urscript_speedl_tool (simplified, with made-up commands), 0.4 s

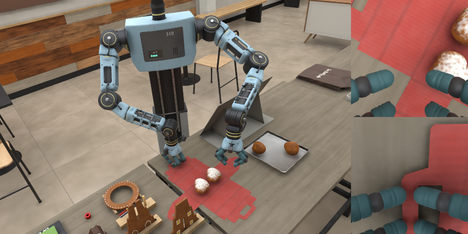R -99 942 1008, 0 100 0, 69 1 -72, 6, tips 19 -10 109, 19 12 109, -19 12 109, -19 -10 109. L 154 838 858, -12 96 -24, -95 -4 31, 27, tips 19 22 109, 19 -21 109, -19 -21 109, -19 23 109. Base. Camera 939, -5 55 83, 100 10 0

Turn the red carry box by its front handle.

right: speedl(in_tool([-0.103, -0.030, 0.003, 0.01, 0.01, -0.31]), a=5)
right: rq_move(255)
right: set_thumb([0.000, 0.000, 0.000])
right: set_index([0.000, 0.000, 0.000])
right: set_middle([0.000, 0.000, 0.000])
right: set_ring([0.000, 0.000, 0.000])
left: speedl(in_tool([-0.052, 0.009, 0.007, 0.04, -0.14, -0.15]), a=5)
left: rq_move(190)
left: set_thumb([0.000, 0.001, 0.003])
left: set_index([0.000, -0.003, 0.003])
left: set_middle([0.000, -0.003, 0.003])
left: set_ring([0.000, 0.000, 0.000])
set_base([0.000, 0.000, 0.000])
